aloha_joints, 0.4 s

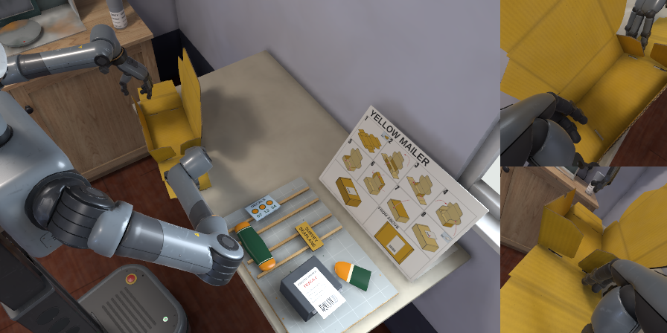R joints 37 50 -76 112 31 -38 28, 468 -19 866, 3 2 -100, 56 83 3, 96, tips 17 -12 121, 29 105 124, 6 107 125, -18 107 121. L joints 9 63 -17 118 62 -74 1, 492 310 978, -21 16 -96, -80 54 27, 47, tips 17 -20 124, 28 -94 125, 6 -73 124, -15 -76 121. Torso joints 758. Base. Camera 21 -731 2019, 41 42 -81, 71 -70 0
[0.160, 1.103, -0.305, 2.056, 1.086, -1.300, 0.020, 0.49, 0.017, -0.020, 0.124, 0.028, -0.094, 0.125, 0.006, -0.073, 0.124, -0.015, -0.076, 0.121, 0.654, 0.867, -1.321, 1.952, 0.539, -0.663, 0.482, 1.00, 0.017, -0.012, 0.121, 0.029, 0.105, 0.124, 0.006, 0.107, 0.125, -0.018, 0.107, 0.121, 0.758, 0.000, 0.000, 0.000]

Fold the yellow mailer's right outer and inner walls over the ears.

[0.108, 1.024, -0.428, 2.064, 0.919, -1.217, 0.095, 0.40, 0.017, -0.020, 0.124, 0.026, -0.075, 0.125, 0.006, -0.073, 0.124, -0.015, -0.073, 0.121, 0.663, 0.842, -1.338, 1.912, 0.563, -0.680, 0.479, 0.91, 0.020, -0.009, 0.123, 0.029, 0.106, 0.124, 0.006, 0.107, 0.126, -0.018, 0.107, 0.121, 0.757, 0.000, 0.000, 0.000]
